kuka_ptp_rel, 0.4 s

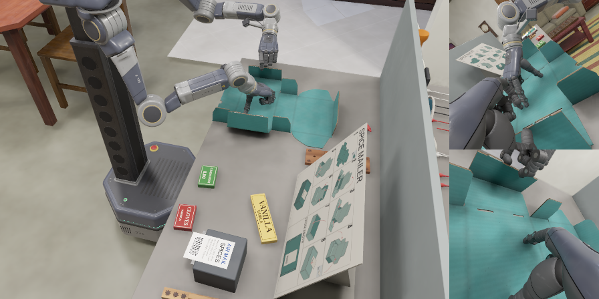R joints 16 30 -48 80 36 -65 -23, 516 -4 13, 2 1 -100, 61 79 2, 96, tips 16 -13 122, 24 105 124, 6 116 124, -10 40 66, -21 39 59. L joints 50 45 -61 68 96 -82 -82, 499 158 70, 4 -36 -93, -10 93 -37, 25, tips 16 -21 105, 16 -78 108, 6 -43 74, -10 -40 66, -21 -39 59. Torso joints 587. Base. Camera 699 -1131 942, -19 67 -72, 97 26 -1

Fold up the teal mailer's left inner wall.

R: PTP_REL {A1 0.03, A2 -0.06, A3 -0.01, A4 0.06, A5 -0.04, A6 0.01, A7 -0.01}
R: GRIP(93.8)
R: SET_thumb({thumb_x 0.1, thumb_y 1.5, thumb_z -0.1})
R: SET_index({index_x 0.2, index_y 1.7, index_z -0.8})
R: SET_middle({middle_x 0.4, middle_y -7.4, middle_z 0.1})
L: PTP_REL {A1 0.20, A2 -1.62, A3 1.66, A4 -2.27, A5 2.47, A6 -1.00, A7 -3.56}
L: GRIP(30.1)
L: SET_thumb({thumb_x 0.0, thumb_y 4.1, thumb_z 1.9})
